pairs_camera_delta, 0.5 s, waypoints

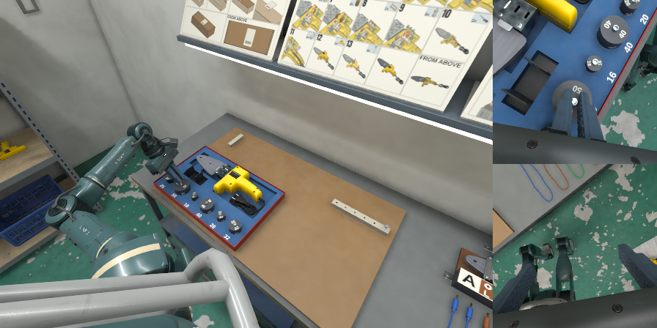R 334 356 195, 4 71 71, 46 61 -64, 110. L -242 52 904, 47 73 50, -35 67 -65, 8. Base. Camera 1561, -4 -71 -71

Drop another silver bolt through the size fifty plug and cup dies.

R: position x=+0 y=+0 z=+0 | L: position x=+1 y=+8 z=+8 rotation rx=+0.0 ry=-0.3 rz=-0.4 grip=-8 | base forward=+0 left=+0 turn_left=+0.0
